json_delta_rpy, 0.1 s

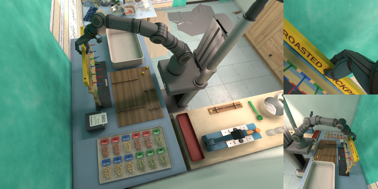R 672 -70 362, 13 11 -98, 99 0 14, 13, tips 12 26 104, 17 51 105, 3 51 106. Base. Camera 492 569 1001, -13 -42 -90, -97 23 3

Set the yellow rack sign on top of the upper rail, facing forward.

{"arm": {"rotation": {"roll": -0.2, "pitch": 0.0, "yaw": 0.1}, "grip": 0.01}}
